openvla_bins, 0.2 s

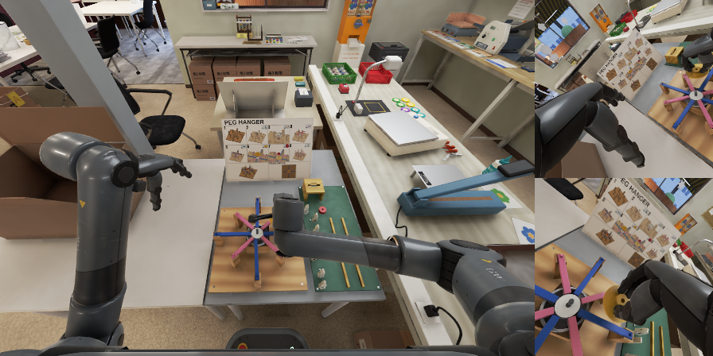R 39 131 693, 0 66 75, 5 -75 66, 22, tips 17 27 123, 25 65 124, 6 66 124, -13 41 61. L -254 27 531, -1 67 74, -33 70 -63, 96, tips 17 13 122, 29 -106 123, 6 -107 125, -18 -107 121. Base. Head 0 49. Camera 759, 0 -66 -75

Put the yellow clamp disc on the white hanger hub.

95 135 115 127 121 120 19 128 128 128 128 128 128 128 128 128 128 128 128 128 128 128 128 128 128 255 128 128 128 128 128 128 128 128 128 128 128 128 128 128 128 128 128
